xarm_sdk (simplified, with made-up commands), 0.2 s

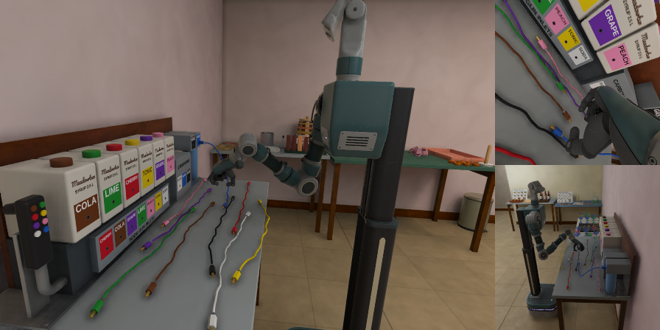R 475 -145 938, 0 -34 -94, 100 0 0, 18, tips 17 24 106, 17 70 108, 6 43 74, -10 40 66, -21 39 59. Base. Camera 261 911 1290, 10 -97 -23, -99 -11 3
arm.set_servo_cartesian([474.9, -145.0, 938.2, 179.8, 19.8, 90.2])
arm.set_gripper_position(157)
arm.move_thumb(17.2, 23.9, 106.4)
arm.move_index(17.0, 69.9, 107.6)
arm.move_middle(6.5, 43.3, 74.0)
arm.move_ring(-9.9, 39.9, 66.0)
arm.move_little(-21.3, 38.6, 59.2)
base.move(0.0, 0.0, 0.0)

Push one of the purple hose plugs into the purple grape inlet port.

arm.set_servo_cartesian([475.0, -145.1, 938.3, 179.8, 19.8, 90.1])
arm.set_gripper_position(161)
arm.move_thumb(17.7, 23.8, 106.2)
arm.move_index(17.0, 70.0, 107.3)
arm.move_middle(6.5, 43.3, 74.1)
arm.move_ring(-10.0, 40.4, 65.5)
arm.move_little(-20.8, 38.7, 59.0)
base.move(0.4, 48.9, 0.0)
